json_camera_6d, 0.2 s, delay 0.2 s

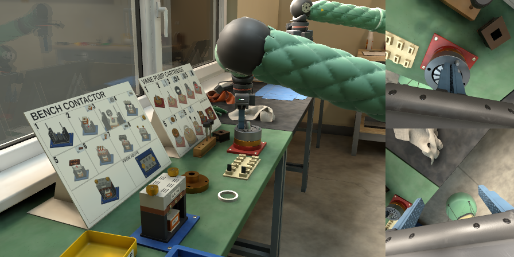R 440 -289 1543, 1 96 30, 87 -15 47, 110. L 174 -12 1313, 1 95 30, 15 -30 94, 3. Camera 474, -1 -95 -30
{"right": {"position": [0.440, -0.289, 1.543], "rotation": [-0.493, -0.253, 0.832, 0.870, -0.152, 0.469], "gripper": 0.110}, "left": {"position": [0.174, -0.012, 1.313], "rotation": [-0.989, -0.033, 0.146, 0.149, -0.296, 0.943], "gripper": 0.003}}

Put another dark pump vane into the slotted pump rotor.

{"right": {"position": [0.440, -0.289, 1.543], "rotation": [-0.494, -0.252, 0.832, 0.869, -0.153, 0.470], "gripper": 0.110}, "left": {"position": [0.174, -0.012, 1.312], "rotation": [-0.990, -0.030, 0.138, 0.140, -0.296, 0.945], "gripper": 0.014}}
